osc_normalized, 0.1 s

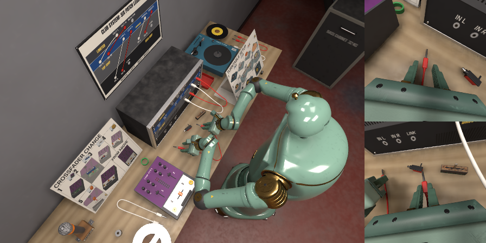R 476 -14 64, 66 12 -74, 16 -99 -1, 13. L 518 156 31, 64 22 -73, 32 -95 -1, 36. Base. Camera 264 568 1298, 25 -39 -89, -84 -54 0

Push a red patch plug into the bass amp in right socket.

[0.000, 0.000, 0.000, 0.000, 0.000, 0.000, 1.00, 0.020, 0.004, -0.018, -0.002, 0.007, 0.002, 0.35, 0.000, 0.000, 0.000]
